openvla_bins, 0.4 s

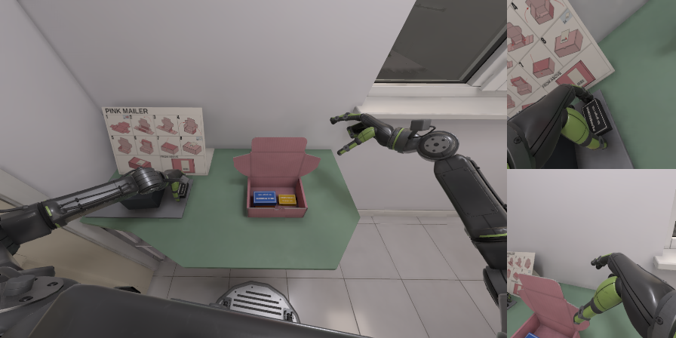R 269 -107 540, -76 24 60, 0 -93 37, 96, tips 15 -12 123, 24 106 124, 6 106 125, -10 40 66, -21 39 60. L -309 84 720, 0 66 75, 5 75 -66, 86, tips 14 4 124, 23 -97 126, 6 -98 126, -10 -40 66, -22 -39 59. Base. Head 9 49. Camera 1404, 0 -66 -75

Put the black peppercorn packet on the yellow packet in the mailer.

128 128 128 128 128 128 255 128 128 128 128 128 128 128 128 128 128 128 128 128 128 128 128 128 128 128 128 128 204 129 124 128 128 131 128 128 131 128 128 128 128 128 128 128 128 128 128 128 128
